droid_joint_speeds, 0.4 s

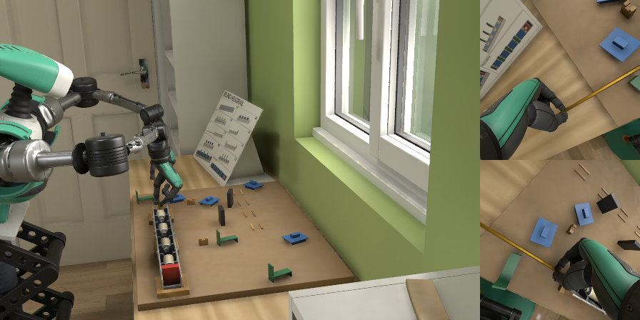R joints 115 30 -98 103 88 -82 74, 483 -25 45, -49 1 -87, 87 0 -49, 0, tips 15 39 124, 16 55 126, 6 45 63, -10 43 56, -22 42 51. L joints 127 59 -113 112 92 -77 54, 484 209 48, -50 -2 -86, -86 -3 50, 0, tips 15 -38 124, 16 -54 126, 7 -45 62, -10 -43 56, -22 -42 51. Torso joints 119. Base. Camera 435 -1712 686, 17 94 -30, 98 -19 -4

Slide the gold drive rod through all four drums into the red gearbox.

[0.00, 0.04, 0.00, 0.03, 0.00, 0.00, -0.01, 1.00, 0.000, 0.000, 0.000, 0.000, 0.000, 0.000, 0.000, 0.000, 0.000, 0.000, 0.000, 0.000, 0.000, 0.000, 0.000, -0.01, -0.03, 0.01, 0.00, 0.00, 0.00, 0.03, 1.00, 0.000, 0.000, 0.000, 0.000, 0.000, 0.000, 0.000, 0.000, 0.000, 0.000, 0.000, 0.000, 0.000, 0.000, 0.000, 0.000, 0.000, 0.000, 0.000]
